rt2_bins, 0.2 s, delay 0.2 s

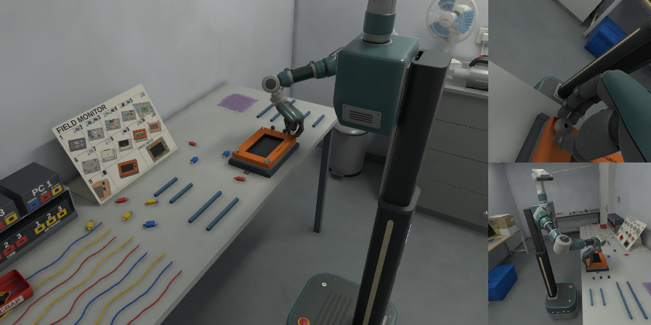R 380 -256 875, 0 0 -100, -100 4 0, 14, tips 15 31 125, 24 59 126, 6 60 126, -10 43 56, -22 42 51. Base. Camera -195 1072 1715, 43 -70 -57, -86 -51 -2

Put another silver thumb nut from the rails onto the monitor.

0 128 128 127 128 128 128 255 129 133 126 127 127 127 128 127 127 128 128 128 128 128 128 128 128 128
